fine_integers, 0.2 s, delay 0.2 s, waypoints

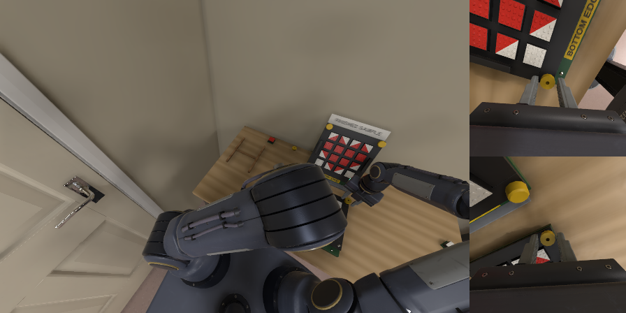R 479 -330 865, 0 0 -100, -50 -87 0, 32. L 312 -102 865, 0 -1 -100, -100 -9 0, 32. Base. Camera 42 25 1546, 56 22 -80, 37 -93 0
47890,-32979,86460,30346,-8049,-30,3243,31178,-10190,86548,23165,-21130,36,3244,0,0,0

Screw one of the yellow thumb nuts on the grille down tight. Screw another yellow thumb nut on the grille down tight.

47867,-32999,86496,30462,-7621,-27,2043,31123,-10164,86553,23407,-20877,20,2044,1,-4,-3
